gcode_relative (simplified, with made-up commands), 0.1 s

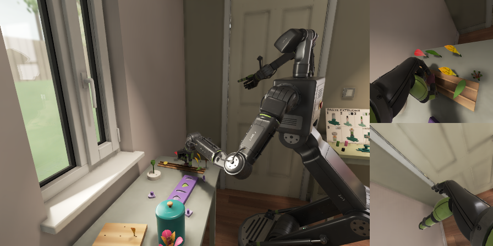R 435 -288 464, 93 14 -35, 5 -97 -25, 96, tips 15 -12 123, 21 106 124, 4 106 125, -13 107 122, -28 104 102. L 500 269 29, 4 4 -100, -91 42 -2, 13, tips 17 -26 107, 17 -66 108, 6 -43 70, -10 -41 62, -22 -40 56. Base. Camera -188 1086 577, 62 -73 -27, -77 -64 -2

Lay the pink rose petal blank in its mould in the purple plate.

T2 G91 G1 X-11.6 Y5.3 Z12.0 A-0.1 B0.3 C-3.8 S11.8
